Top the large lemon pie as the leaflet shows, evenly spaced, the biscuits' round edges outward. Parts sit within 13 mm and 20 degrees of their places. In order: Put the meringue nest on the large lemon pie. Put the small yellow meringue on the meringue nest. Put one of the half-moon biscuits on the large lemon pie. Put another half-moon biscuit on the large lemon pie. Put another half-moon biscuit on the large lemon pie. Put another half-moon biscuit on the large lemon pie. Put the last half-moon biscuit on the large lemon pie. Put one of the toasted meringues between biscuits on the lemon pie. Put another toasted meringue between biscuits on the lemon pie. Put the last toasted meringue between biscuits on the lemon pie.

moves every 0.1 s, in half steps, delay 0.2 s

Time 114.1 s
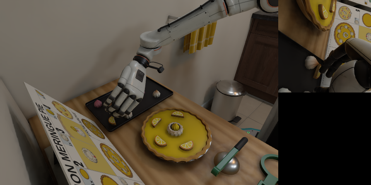C536 R471617381429570492515503401036t522538677i530595678m506595678r482596673l461598655e603527409

R506410499475512518500
R506416499468516522500
R505436497466522523500
R504450494468526522500
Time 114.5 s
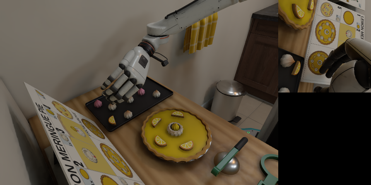C536 R471599381421561489507491401035t522538677i530594678m506594678r482596673l461598655e609517409

R506460493470530521500
R505468491475532521500
R503474488479536521500
R500480487484538518500
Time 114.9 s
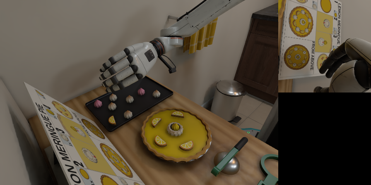C536 R471588381411545494490468406035t522538677i530594678m506594678r482596673l461598655e615509408

R502484486489538514500
R501488484493540512500
R501488484494542512500
R499494483497542508500
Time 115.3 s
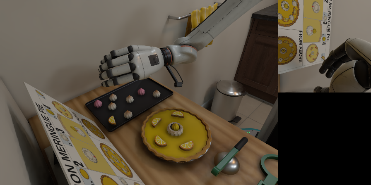C536 R471583380408535516469455416035t522538677i530594678m506594678r482596673l461599655e618505401

R499496483497542504500
R496500482498544501500
R496502482499544498500
R496502482496542495500
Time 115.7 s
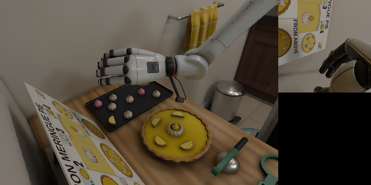C536 R470582379416533542447451431035t522538677i530594678m506594678r482596673l461599655e619504391

R495504485492540493500
R494506487490540487500
R492510488486540485500
R490512489482536484500
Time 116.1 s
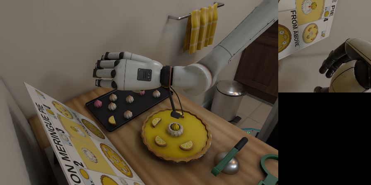C536 R469584378438541567423453457035t522538677i530594678m506594678r482596673l461599655e617510379

R491518491478534482500
R490522494473530480500
R491528495469524477500
R490540498466520476500
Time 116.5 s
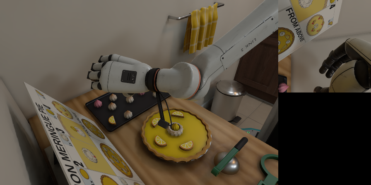C536 R468589377461557572410459483035t522538677i530594678m506594678r482596673l461599655e613516374

R489550501466516476500
R492564502470510479500
R495566503476506483500
R498558501486502489500
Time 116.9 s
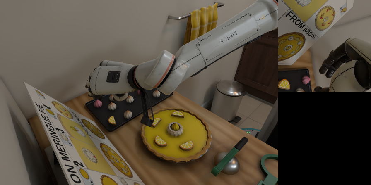C536 R467600376484579560403476506035t522538677i530594678m506594678r482596673l461599655e607527373

R500540500496500495500
R502518499
hold
hold
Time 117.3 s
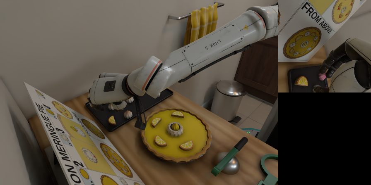C536 R467613376491584553402484509035t522538677i530594678m506594678r482596673l461599655e602536374

hold
R504514500500496500500
R504530500497494499500
R504540500497492499500
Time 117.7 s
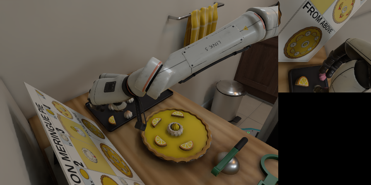C536 R467613376490584553402484508035t522538677i530594678m506594678r482596673l461599655e602536374

R502536499500492500500t500503500i500497500m500498500r500497500l500498500
R504530498t500505499i500497499m500499500l500497500
R503520501t500502500i500497500m500498500r500498500l500499500
R503512501t500506500i500494500m500493500r500494500l500494500
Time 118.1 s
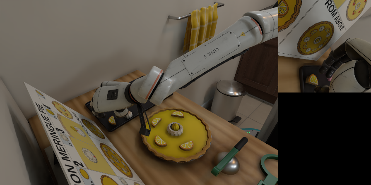C536 R467621375489585552401485504032t522540677i530593678m506593678r482594673l461598655e602536375

R503508501t501506500i500493500m500493500r500493500l500493500
Rt501504499i500498499m500499499r500493500l500493500
Rt502505499i500498499m500499499r500494500l500494500
Ri500498500
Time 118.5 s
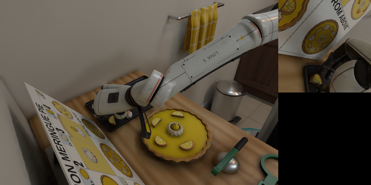C536 R467623375489585552401485504019t519546676i530586678m506587678r482587673l461591655e602537375

hold
R502502504r500499500l500498500
R500500509499502503500t503502500
R499496516498504501500r500499500
R496498524500506500500m500499500
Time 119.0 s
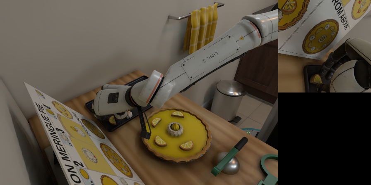C536 R467623375489585552401485504017t519548676i530585678m506586677r482582673l461585655e602538375

R492498530500506500500t501502500i500498499
R494498525500504500500r500499500l500499500
R496498520501504502500t500501500
R500498509i500499500l500500501
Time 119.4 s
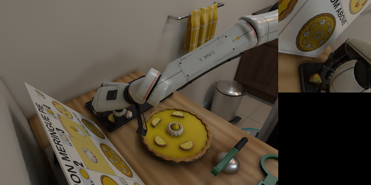C536 R466623380491585552402485508016t521548676i530585678m506586677r482582673l461584655e600540377

Rt500499500i500501500m500501500r500501500l500501500
R503498501500500500500t500498500i500502500m500502500r500502500l500502500
Rt500497500i500502500m500503500r500503500l500503499
Rt501497500i500503500m500503500r500504500l500504500
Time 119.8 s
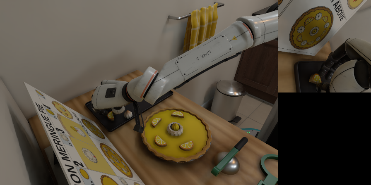C536 R465623382491585552402484509016t520549676i530586678m506586677r482581673l461584655e600540377

Rt501495500i500503500m500503500r500504500l500504500
Rt501495500m500501500
Rt501495500
hold
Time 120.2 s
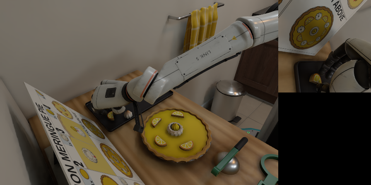C536 R465623382491585552402484509023t520546675i530590678m506590677r482586673l461589655e600540377

Rt501497501
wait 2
R503488501t502497501
R503474501503500501500
R503458496510494502500t501500500i500502500r500502500l500502500
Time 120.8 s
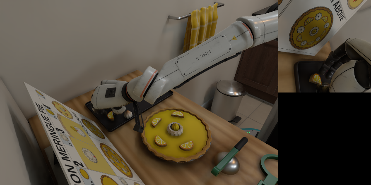C536 R465623382491585552402484509027t521542676i530590678m506590677r482587673l461590655e600540377

R506454488519488502500t499500500i500503500m500502500r500507500l500506500
R508464485527484505500i500502500m500503501
R508482485531482505500t500499500l500504500
R506494490527484505500
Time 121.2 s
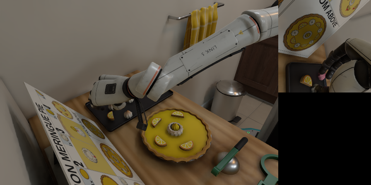C536 R465615381486579560402482501029t521541676i530592678m506591677r482591673l461594655e602536376

R506498493520490504500
R505500496511494504500
R504500498503498501500
hold
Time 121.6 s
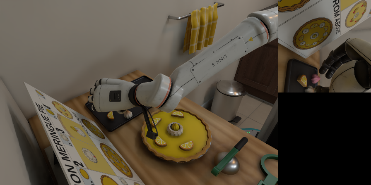C536 R465613380477567571403480488031t521540676i530593678m506592678r482594673l461596655e604533373

hold
R502512504
R502528504498502501500
R502538504
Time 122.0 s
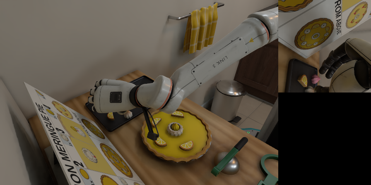C536 R465613379477567571403480487031t521540676i530593678m506592678r482594673l461596655e604533373

R501536502
R501528502
R503522501t500502500i500497500m500497500r500497500l500498500
R503512501t500505500i500495500m500495500r500495500l500495500
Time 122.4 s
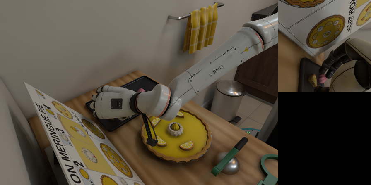C536 R465621380478567571403480488031t521540676i530593678m506592678r482594673l461596655e602538373

Ri500495500m500495500r500495500
R503506501t502504501i500495500m500495500r500495500l500495500
Rt503503501i500495500m500496500r500495500l500495500
Rt503504500m500497500
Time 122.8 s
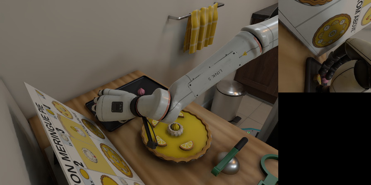C536 R465623380477567571403480488022t519544676i530588678m506587678r482588673l461591655e602539373

Rt503502499i500499499m500500499r500495500l500495500
R503502501t503505499i500498499
R503500501t503504499
R503494501t503505499i500496499m500499500r500498500l500498500
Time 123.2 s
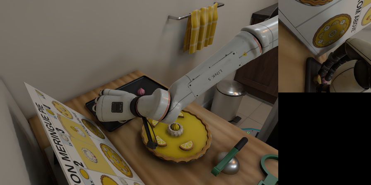C536 R465624380477567571403480488018t518546676i530586678m506584677r482583673l461585655e602540373

R503488501
R504478500t502503499
R513462498500492500500i499497499
R522448496501482502500
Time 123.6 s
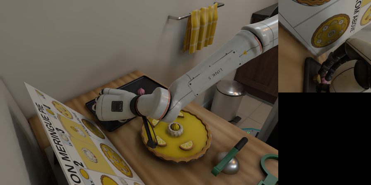C536 R465622380477567571403480488017t520547676i530586678m506584677r482580673l461583655e602539373

R535446494501470502500
R545460492499464498500t500503499
R548470493499462498500
R546478494499462498500i500496499
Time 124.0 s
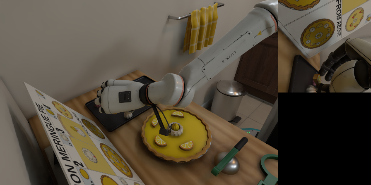C536 R470613379465566566406479472017t520547676i530586678m506584677r482580673l461583655e608524376

R542484495499466498500
R538486495499470498500t501504499
R534490497499472498500
R530492499498474496500
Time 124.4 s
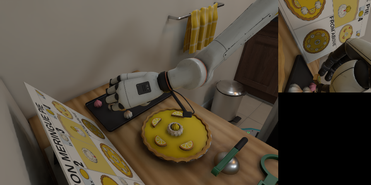C536 R478608376448566554418479447017t520547676i530586678m506584677r482580673l461583655e617508383

R529492500498476496500
R529492500499476498500
R528492498499474498500
R526492499500474500500
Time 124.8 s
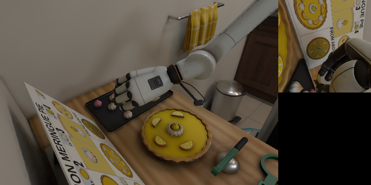C536 R484606374438566542431480430017t520547676i530586678m506584677r482580673l461583655e624500389

R527492501500474500500t500504499
R530492497499472498500
R531492496499470498500
R534492497499466498500
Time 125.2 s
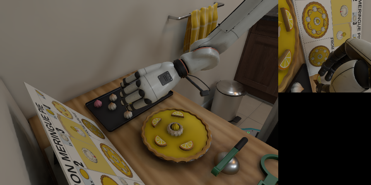C536 R489605373431566531445480419017t519547676i530586678m506584677r482580673l461583655e627498392

R539494497499460498500
R544492495499452498500
R550494494499446498500
R554494492498442496500
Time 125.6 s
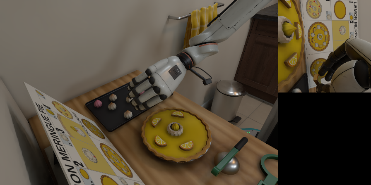C536 R497603371425566511469480407017t519547676i530586678m506584677r482580673l461583655e630495398

R554496492498442496500
R552498493501442497500
R551500491501442497500
R550500489500440496500
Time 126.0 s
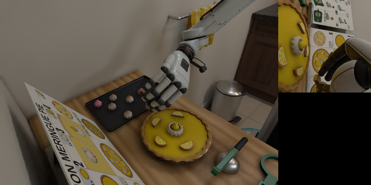C536 R508601367428566479510480402017t519547676i530586678m506584677r482580673l461583655e628496405

R548500490499440498500
R548500488499440498500
R547502487501440497500
R549504486501440497500
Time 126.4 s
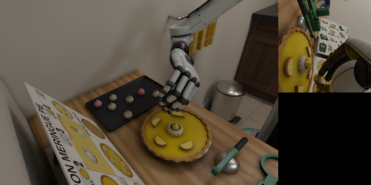C536 R520601363444566451551481416017t519547676i530586678m506584677r482580673l461583655e622502409

R546506485499442498500
R545508483499442498500
R546510480500442500500
R544512481500444500500
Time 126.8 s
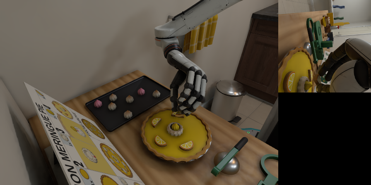C536 R532602359470567432581480445017t519547676i530586678m506584677r482580673l461583655e613511408

R540514481501450497500
R531518485501460497500
R522520490500474500500
R514516493498484501500
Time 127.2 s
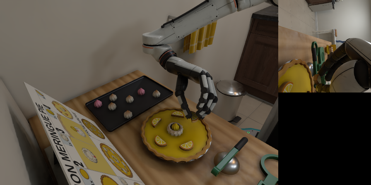C536 R542605356498567426596480480017t519547676i530586678m506584677r482580673l461583655e605522403

hold
Rt501503500
Rt501502500
hold
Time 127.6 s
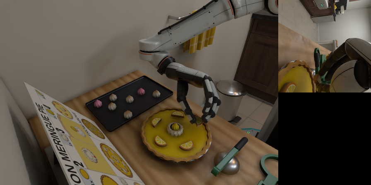C536 R544607354506567426597480489017t519547676i530586678m506584677r482580673l461583655e602527401

R502506499
R502516499
R500522500
R500522500502500499500
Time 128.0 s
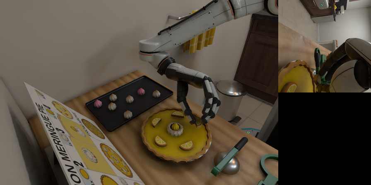C536 R544609354506567426597480489017t519546676i530585678m506584677r482580673l461583655e602527401

R500520500
R502516499500500500500i500498499
R502508499t501501500i500499500
R503504501t500499500i500501500
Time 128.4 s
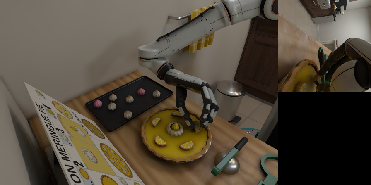C536 R544614354506567426597479490017t519546676i530585678m506584677r482580673l461583655e601531401

Rm500501500r500501500l500501500
Rt500498500i500502500m500502500r500502500l500502500
Rt500498500i500502500m500503500r500503500l500503500
Rt501496500i500505500m500506500r500507500l500507500
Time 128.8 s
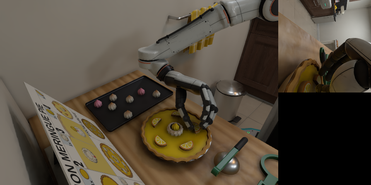C536 R544615354506567426597479490019t519545676i530587678m506584677r482580673l461583655e600531401

Rm500506501r500511500l500511500
Rt502498500
R504494498
R504484500m500501500
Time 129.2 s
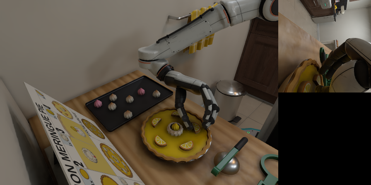C536 R544615354506567426597479489029t520541676i530591678m506591678r482591673l460594655e600531401

R502474504500504500500
R500466513500514500500
R496464524498526501500
R493470537499540503500
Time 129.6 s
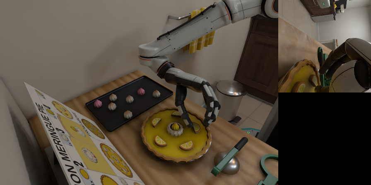C536 R543611355504567426597479487030t521541676i530592678m506592678r482593673l460595655e601529401

R489480543499550503500t501496500i500504500m500504500r500504500l500504500
R488486545498554501500t501491500i500509500m500509500r500509500l500509500
R488488545500554500500
R490490545501554502500t500495500
